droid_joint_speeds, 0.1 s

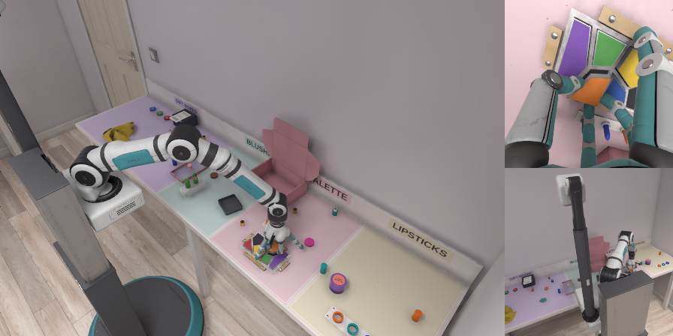R joints 48 66 70 0 43 -108, 493 -479 38, 0 0 -100, 50 87 0, 32, tips 0 -24 146, 89 -29 145, 15 20 146, -14 19 146, -98 -32 142. Torso joints 806. Base. Camera -178 -1058 1213, 52 55 -65, 71 -70 -2

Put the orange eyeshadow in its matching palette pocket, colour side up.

[0.01, 0.03, 0.00, 0.00, -0.02, -0.01, 0.89, 0.000, 0.000, 0.000, 0.000, 0.000, 0.000, 0.000, 0.000, 0.000, 0.000, 0.000, 0.000, 0.000, 0.000, 0.000, 0.000, 0.000, 0.000, 0.00]
